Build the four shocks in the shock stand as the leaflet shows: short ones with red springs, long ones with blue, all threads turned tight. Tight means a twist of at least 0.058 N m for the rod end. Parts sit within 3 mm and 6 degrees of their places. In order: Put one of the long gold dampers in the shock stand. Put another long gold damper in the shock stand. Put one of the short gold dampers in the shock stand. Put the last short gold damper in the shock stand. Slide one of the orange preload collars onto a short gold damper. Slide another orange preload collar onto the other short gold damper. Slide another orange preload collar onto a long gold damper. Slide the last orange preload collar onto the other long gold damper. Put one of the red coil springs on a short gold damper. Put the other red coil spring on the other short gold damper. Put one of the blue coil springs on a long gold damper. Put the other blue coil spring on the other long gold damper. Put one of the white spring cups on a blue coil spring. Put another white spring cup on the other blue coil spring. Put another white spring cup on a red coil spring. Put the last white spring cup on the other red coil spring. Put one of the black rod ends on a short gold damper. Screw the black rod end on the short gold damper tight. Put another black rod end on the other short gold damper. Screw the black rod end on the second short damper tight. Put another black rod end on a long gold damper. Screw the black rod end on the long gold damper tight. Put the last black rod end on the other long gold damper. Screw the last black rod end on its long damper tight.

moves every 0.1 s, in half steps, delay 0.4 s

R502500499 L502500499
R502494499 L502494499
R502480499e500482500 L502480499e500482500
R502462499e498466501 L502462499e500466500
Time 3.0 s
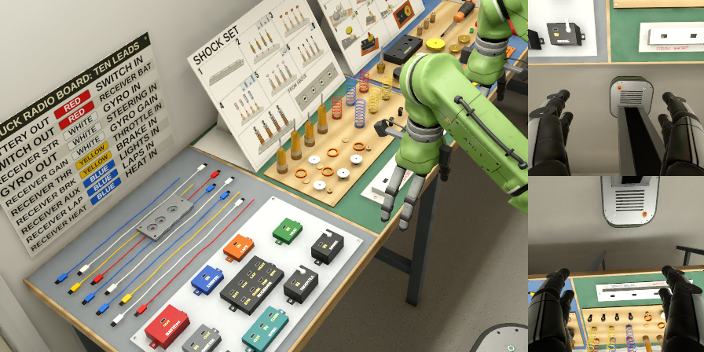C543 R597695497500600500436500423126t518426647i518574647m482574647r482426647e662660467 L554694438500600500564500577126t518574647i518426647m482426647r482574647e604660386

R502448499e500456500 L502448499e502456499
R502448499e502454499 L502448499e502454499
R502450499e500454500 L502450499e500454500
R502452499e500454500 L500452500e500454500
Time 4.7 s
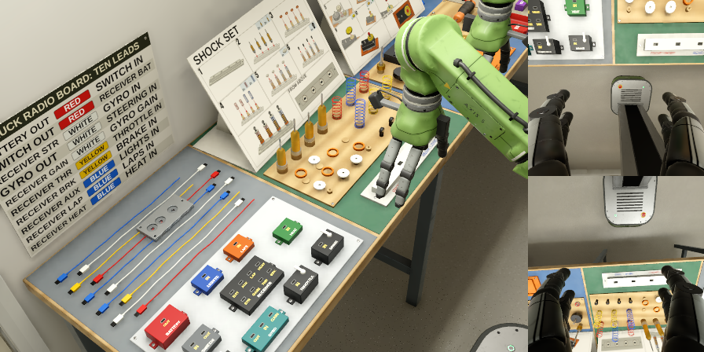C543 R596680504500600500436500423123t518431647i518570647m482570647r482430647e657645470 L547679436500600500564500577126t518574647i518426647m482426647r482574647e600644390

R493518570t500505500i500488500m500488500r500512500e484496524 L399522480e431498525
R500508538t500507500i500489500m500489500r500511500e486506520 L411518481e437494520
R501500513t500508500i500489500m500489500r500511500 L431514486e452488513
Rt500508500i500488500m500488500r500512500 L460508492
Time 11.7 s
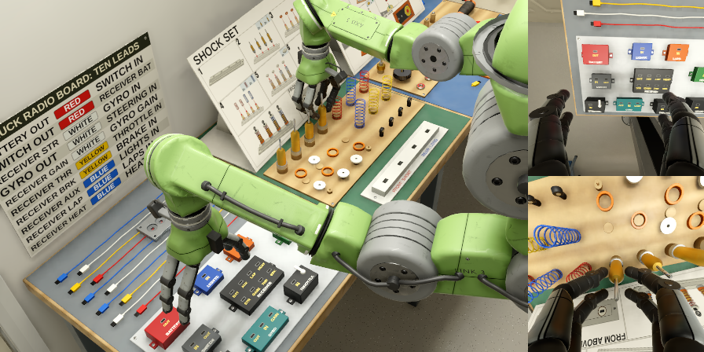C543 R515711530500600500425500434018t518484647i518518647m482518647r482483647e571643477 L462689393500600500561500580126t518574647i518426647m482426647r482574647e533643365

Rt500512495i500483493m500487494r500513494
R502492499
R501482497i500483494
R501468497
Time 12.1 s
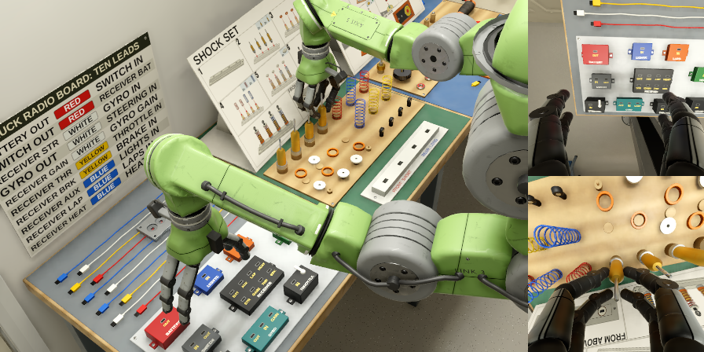C543 R515711530500600500425500434016t518485646i518517646m482512645r482489645e571643477 L462689393500600500561500580126t518574647i518426647m482426647r482574647e533643365

R501458497
R508442498
R517424497
R540422492
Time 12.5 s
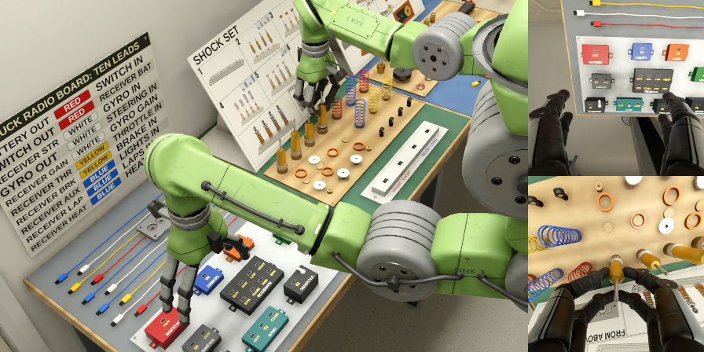C543 R514708530500600500425500434014t518486646i518516646m482507642r482495643e571642477 L462689393500600500561500580126t518574647i518426647m482426647r482574647e533643365

R573438486
R601466481
R613490478
R618508478
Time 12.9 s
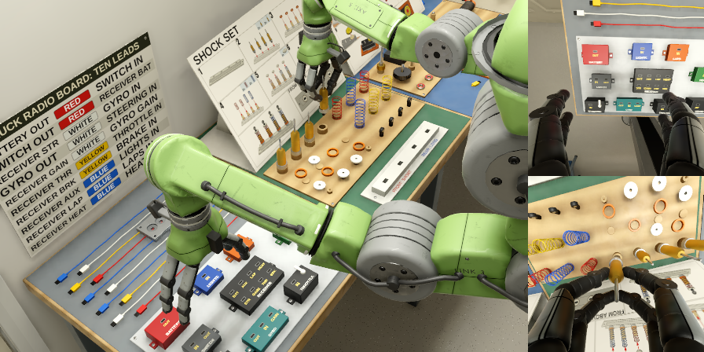C543 R518694530499600501425500434014t518486646i518516646m482507642r482495643e574640476 L462689393500600500561500580126t518574647i518426647m482426647r482574647e533643365

R620514478
R619516479
R618514478
R615522477
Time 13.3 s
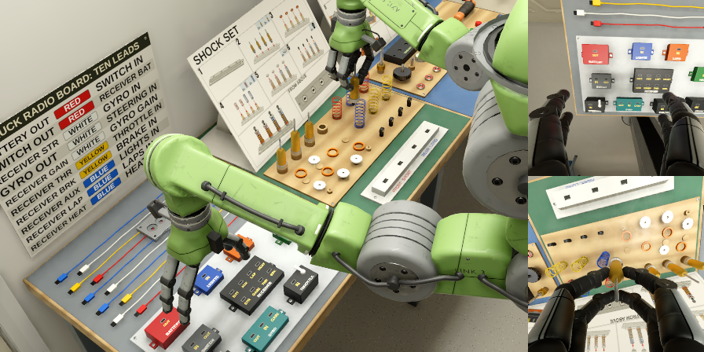C543 R539691526499600501425500434014t518486646i518516646m482507642r482495643e589646468 L463689393500600500561500580126t518574647i518426647m482426647r482574647e533643365

R610534477e554508451 Le498502501
R588548484
R555558490
R525552494
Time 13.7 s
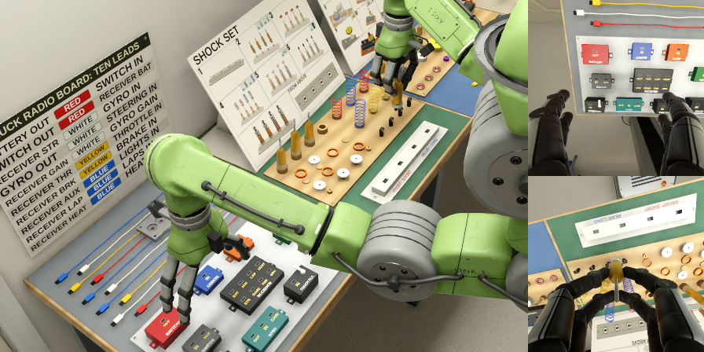C543 R562694522499600501425500434014t518486646i518516646m482507642r482495643e603651458 L462689393500600500561500580126t518574647i518426647m482426647r482574647e533643365

R508526498
hold
R502498499
hold
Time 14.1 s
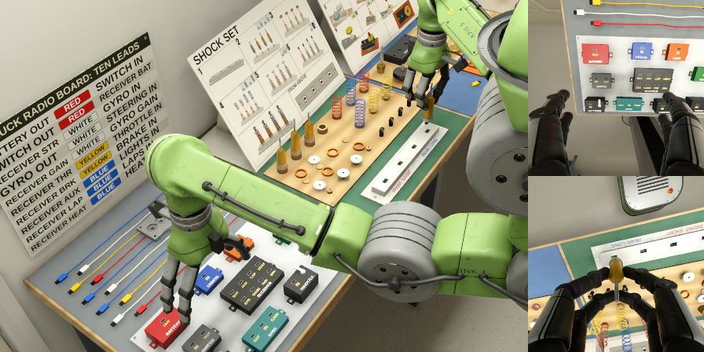C543 R575704520500600500425500434014t518486646i518516646m482507642r482495643e609654451 L463689392500600500561500580126t518574647i518426647m482426647r482574647e533644365

hold
R502504499
R502508499
R502510499
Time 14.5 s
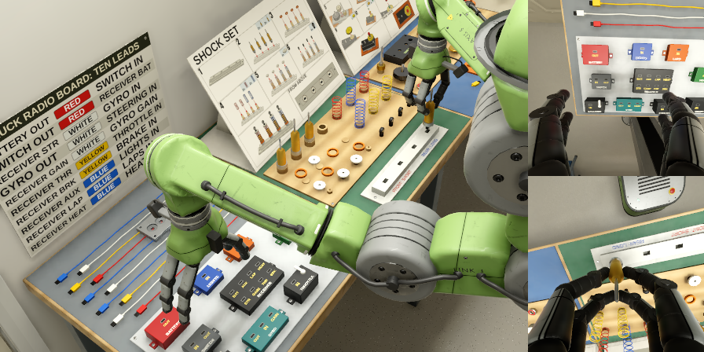C543 R575705520500600500425500434014t518486646i518516646m482507642r482495643e609655451 L462689393500600500561500580126t518574647i518426647m482426647r482574647e533644365

R502508499
R501508497
R501508497
R502508499
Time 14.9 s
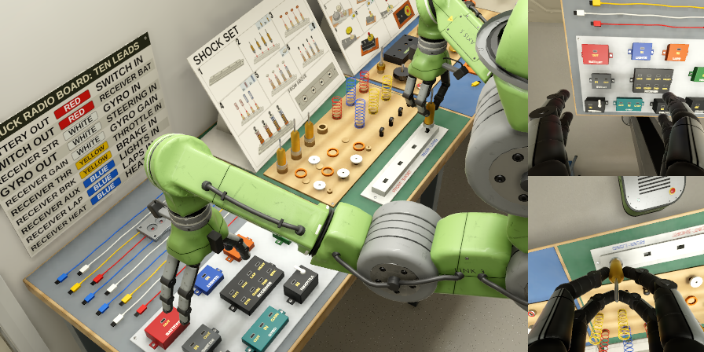C543 R575707520500600500425500434014t518486646i518516646m482507642r482495643e609655451 L462689393500600500561500580126t518574647i518426647m482426647r482574647e533644365

R502510499
R502510499
R502508499
R502504499
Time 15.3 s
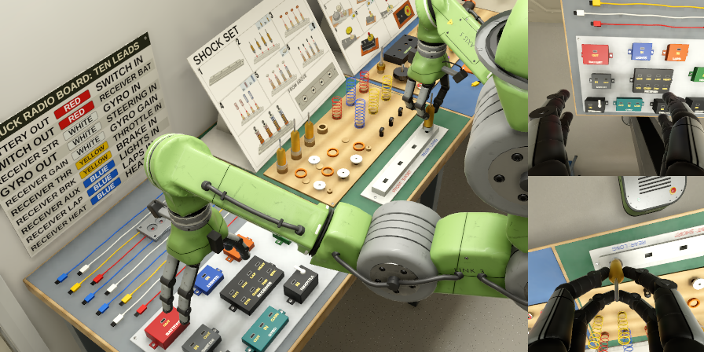C543 R575709520500600500425500434014t518486646i518516646m482507642r482495643e609656451 L462689393500600500561500580126t518574647i518426647m482426647r482574647e533644365

hold
hold
hold
Rt500506498i500491497m500497499r500503499
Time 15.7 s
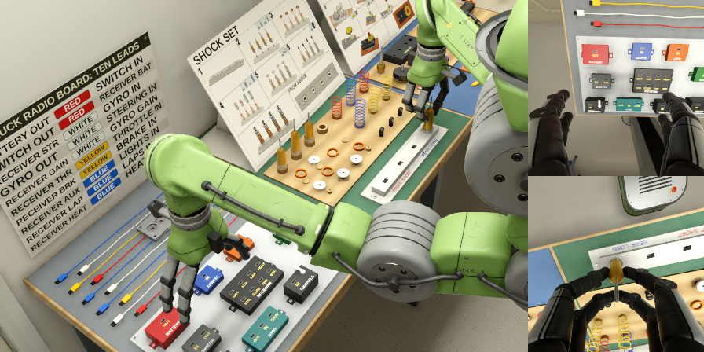C543 R575711520500600500425500434014t518486646i518516646m482507642r482495643e609657451 L462689393500600500561500580126t518574647i518426647m482426647r482574647e533644365

Rt501500500i500499500m500499500r500501500
Rt500499500i500501500m500501500r500499500
R501496497t500499500i500502500m500502500r500498500
R501474497t500498500i500502500m500502500r500498500
R502446499t500497500i500502500m500503500r500497500
R499416498t500493500i500506500m500510502r500489502
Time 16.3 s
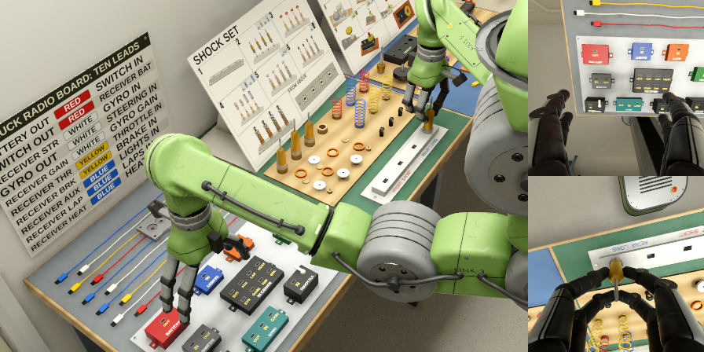C543 R575711520500600500425500434016t519484647i518517647m482507643r482494643e609657451 L462689393500600500561500580126t518574647i518426647m482426647r482574647e533644365

R491402496500498500500i500505500m500512503r500487503
R463406492500494500500m500511503r500488503
R434426491499490498500m500507502r500492502
R409458485497488499500m500504501
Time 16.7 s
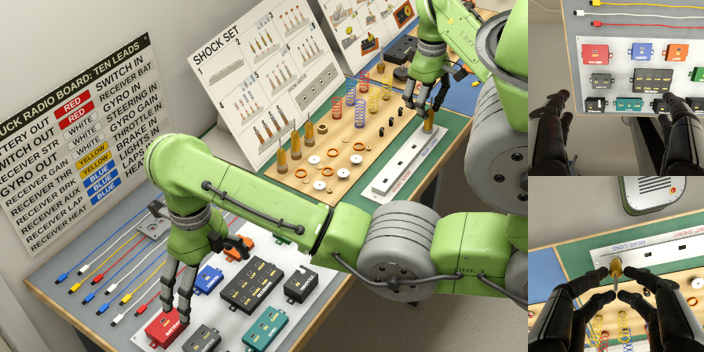C543 R575704520500600500425500434022t519481647i518519647m482510643r482491643e609653451 L462689393500600500561500580126t518574647i518426647m482426647r482574647e533644365

R396486483498486501500
R391504482500484500500
R391510482501484502500m500501500r500499500
R390510480499484503500
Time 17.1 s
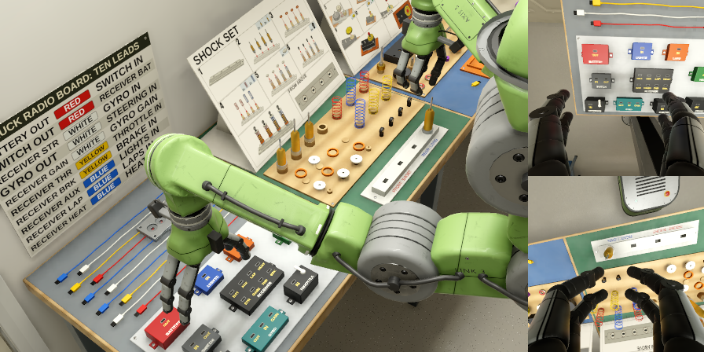C543 R566687518500600501428501430031t519476647i518524647m482522646r482478646e603645456 L463689392500600500561500580126t518574647i518426647m482426647r482574647e533644365

R393510481499484503500
R391508482501484502500
R391510482501484502500
R391510482502484503500
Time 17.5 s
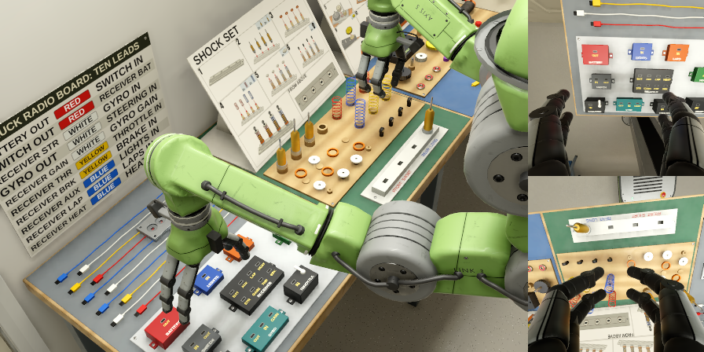C543 R543688515501600500436500423031t519476647i518524647m482523646r482477647e592645460 L462689393500600500561500580126t518574647i518426647m482426647r482574647e533644365

R391512482500484504500
R393516481500484504500
R402522482502486503500
R432536488502490503500
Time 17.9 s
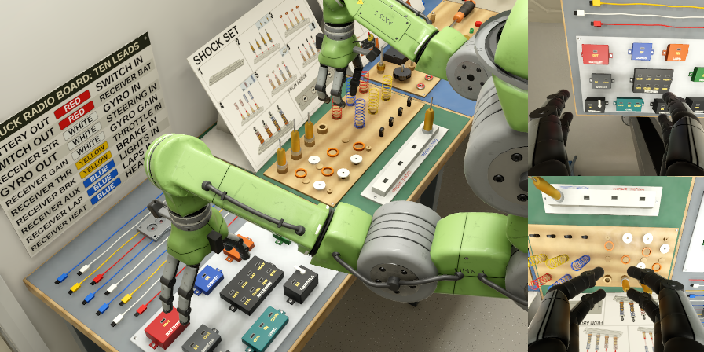C543 R521690511502600500446500416031t519476647i518524647m482524646r482476647e577642465 L462689393500600500561500580126t518574647i518426647m482426647r482574647e533644365

R465546493
R490534499
R500514500
hold
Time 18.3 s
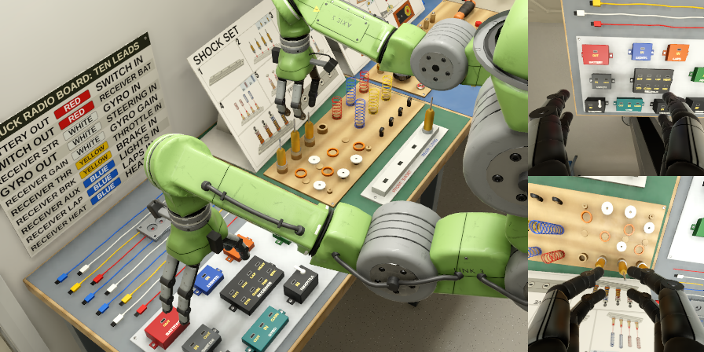C543 R500694507501600500455501411031t519476647i518524647m482524646r482476647e564638467 L462689393500600500561500580126t518574647i518426647m482426647r482574647e533644365

R504500500
hold
hold
hold
